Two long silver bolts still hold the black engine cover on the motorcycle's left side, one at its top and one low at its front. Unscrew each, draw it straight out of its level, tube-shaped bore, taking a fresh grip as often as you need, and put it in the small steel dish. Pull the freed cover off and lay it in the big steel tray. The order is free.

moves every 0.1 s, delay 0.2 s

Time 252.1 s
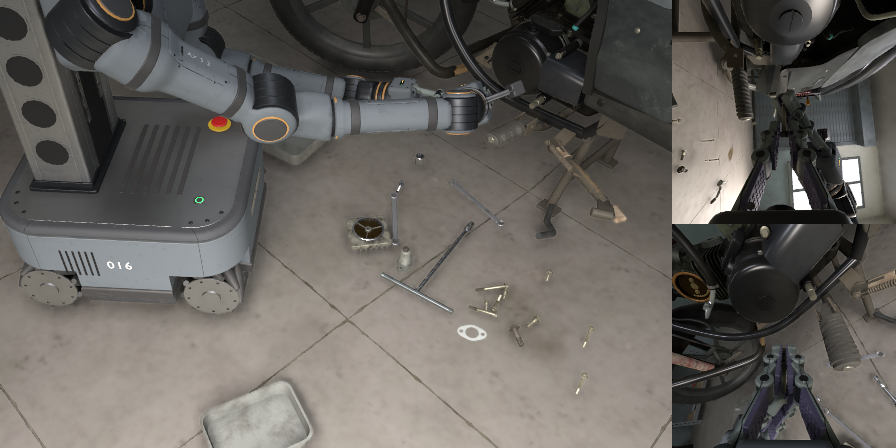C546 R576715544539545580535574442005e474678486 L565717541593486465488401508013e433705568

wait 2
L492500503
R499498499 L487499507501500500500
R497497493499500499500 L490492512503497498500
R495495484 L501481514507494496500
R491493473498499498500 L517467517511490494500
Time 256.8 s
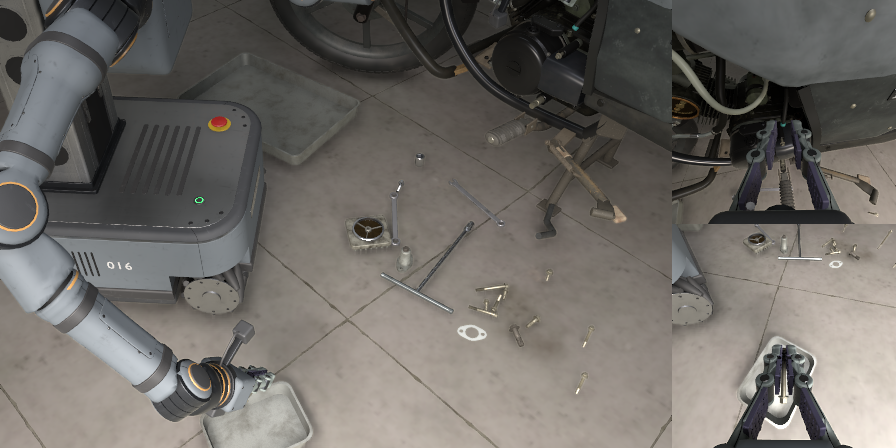C546 R472757410539574555582500442005e402653400 L604662550571554546555500416019e490653549

hold
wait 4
R499498501 L499499502
hold
hold
hold
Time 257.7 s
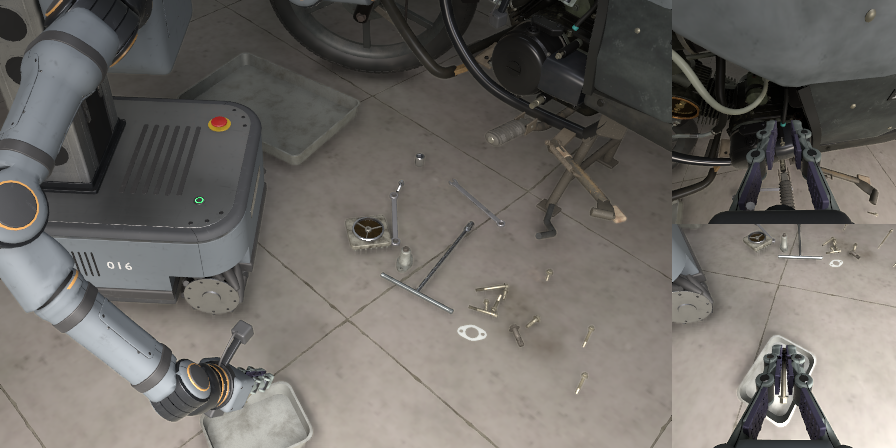C546 R472757410539574555582500442005e402652400 L604662550571554546555500416019e490653549

hold
R500501500e499504501 L499501500
R500507500e499510501 L499507500e500507500
R500515500e499518501 L499515500e500515500
R499523501e498527502 L499523501e500523500
R500529501e495537505 L499530501e500528500
R500530501e495538505 L499530501e500528500
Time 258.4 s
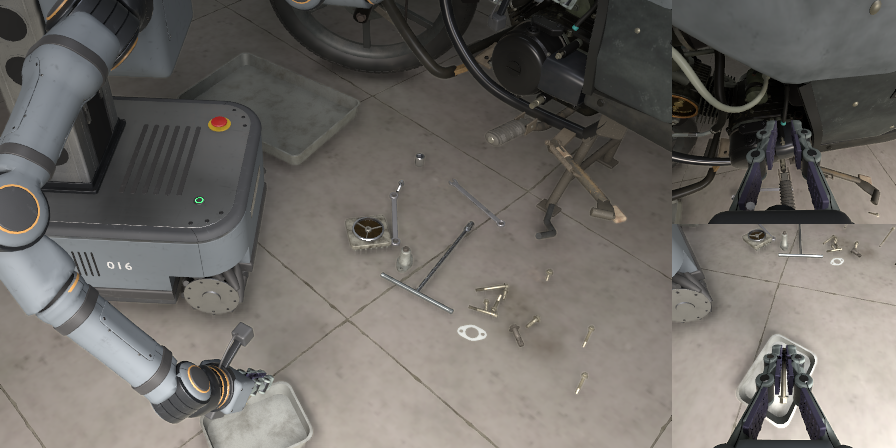C546 R472760410539574555582500442005e402655400 L604664550571554546555500416019e490656549

R500529500e496537504 L499530501e500528500
R500526500e498531502 L499527501e500526500
R500523500e500526500 L499524500e500524500
R500522500e500524500 L500522500e501523500
R499522500e501523499 L500521500e501523500
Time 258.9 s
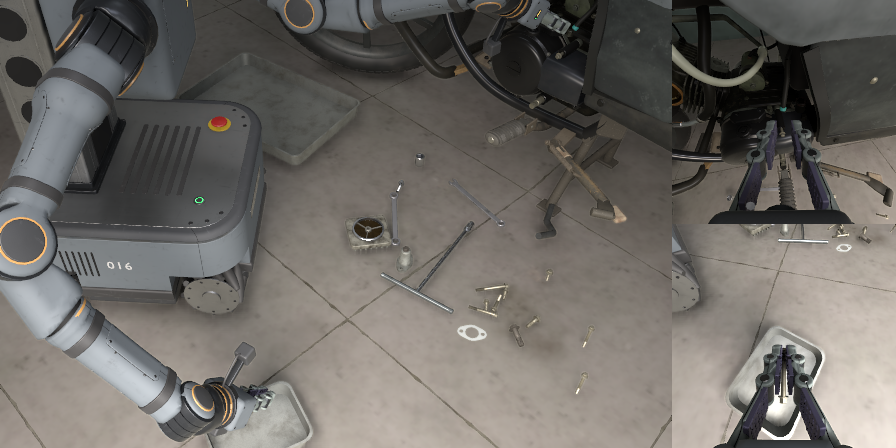C546 R472773410539574555582500442005e400669401 L604677551570554546555500416019e489668549

R499524500e500527501 L500524501e501525501
R499524500e500526500 L499524501e500525501
R500524500e500527500 L499525501e500525500
R500521500e503520497 L499522500e501524500
R500515500e506511494 L499516500e501520500
